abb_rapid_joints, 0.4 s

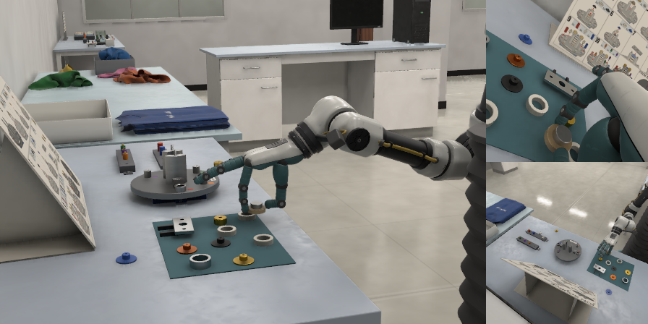R joints -4 16 119 4 -56 17, 474 -299 40, 33 0 -95, 94 -12 32, 74, tips 16 16 107, 22 57 126, 4 153 102, -18 145 98, -38 123 85. Torso joints 327. Base. Camera 746 770 407, -23 -94 -25, -97 24 -2
MoveAbsJ [-3.8,15.8,118.7,3.8,-56.4,17.0], vmax, fine, tool0;
g_MoveTo 74.0;
Set_thumb [15.6,16.2,107.3];
Set_index [21.7,56.9,125.8];
Set_middle [4.0,153.4,102.2];
Set_ring [-17.6,145.1,97.6];
Set_little [-38.2,123.1,84.9];
Set_torso [327.3];
Set_base [0.0,0.0,0.0];

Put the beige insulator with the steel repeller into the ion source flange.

MoveAbsJ [1.4,35.2,112.7,18.1,-54.0,24.3], vmax, fine, tool0;
g_MoveTo 59.0;
Set_thumb [15.6,16.9,106.6];
Set_index [20.1,47.2,121.7];
Set_middle [4.1,152.6,102.8];
Set_little [-38.0,122.9,85.5];
